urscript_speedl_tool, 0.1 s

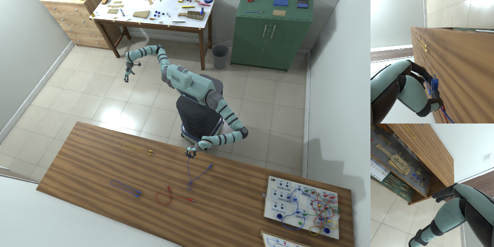R -652 1256 1145, -11 99 9, -56 1 -83, 81, tips 13 -10 103, 18 89 104, 3 90 105. L -143 1358 420, -28 72 -64, 91 0 -40, 3, tips 15 -28 91, 17 -47 92, 6 -38 53. Base. Camera 1446, -11 88 46, 99 13 0

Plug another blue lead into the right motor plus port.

speedl(in_tool([0.003, -0.001, -0.003, 0.00, 0.00, 0.00]), a=5) # right
rq_move(0) # right
set_thumb([0.000, 0.000, 0.000]) # right
set_index([0.000, 0.000, 0.000]) # right
set_middle([0.000, 0.000, 0.000]) # right
speedl(in_tool([0.000, 0.000, 0.000, 0.00, 0.00, 0.00]), a=5) # left
rq_move(255) # left
set_thumb([0.000, 0.000, 0.000]) # left
set_index([0.000, 0.000, 0.000]) # left
set_middle([0.000, 0.000, 0.000]) # left
set_base([0.023, -0.158, 0.00])
